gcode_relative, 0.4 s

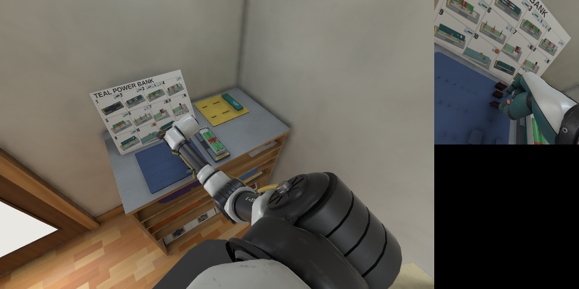R 594 -366 888, 12 -3 -99, 93 -35 12, 7, tips 15 30 124, 16 61 125, 6 43 74, -10 40 66, -22 39 60. Base. Head -46 48. Camera 50 -60 1523, 46 -48 -75, -71 -70 0

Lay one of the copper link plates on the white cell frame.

G91 G1 X0.0 Y0.0 Z0.0 A0.0 B0.0 C0.0 S3.9
M100 (thumb) -0.1 1.6 0.2
M100 (index) -0.4 1.4 0.2
M100 (middle) -0.3 0.0 0.5
M100 (ring) 0.0 0.9 0.2
M100 (little) 0.4 0.1 0.6
